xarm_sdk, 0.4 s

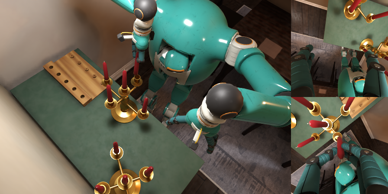R 293 -107 393, -1 -4 -100, -71 -70 3, 6, tips 0 -12 145, 12 13 146, -12 10 146. L 490 209 441, 0 0 -100, 0 -100 0, 126, tips 0 75 145, 12 -74 147, -12 -74 147. Base. Camera 746 138 1014, -44 -17 -88, -52 85 10
right.set_servo_cartesian([292.6, -107.0, 393.1, 178.0, -1.2, -45.6])
right.set_gripper_position(41)
right.move_thumb(0.0, -12.2, 144.9)
right.move_index(11.5, 12.5, 145.9)
right.move_middle(-11.5, 9.6, 146.5)
left.set_servo_cartesian([489.5, 209.0, 440.5, 180.0, 0.0, 0.1])
left.set_gripper_position(850)
left.move_thumb(0.0, 75.1, 145.4)
left.move_index(11.5, -74.1, 146.5)
left.move_middle(-11.5, -74.1, 146.5)
base.move(0.0, 0.0, 0.0)

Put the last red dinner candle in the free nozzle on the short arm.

right.set_servo_cartesian([293.9, -96.8, 388.1, 178.5, -1.0, -43.6])
right.set_gripper_position(0)
right.move_thumb(0.0, -2.5, 141.0)
right.move_index(11.5, 5.5, 143.0)
right.move_middle(-11.5, 1.8, 142.9)
left.set_servo_cartesian([489.1, 208.3, 441.8, 179.9, -0.1, 0.1])
base.move(0.1, -0.1, 0.0)
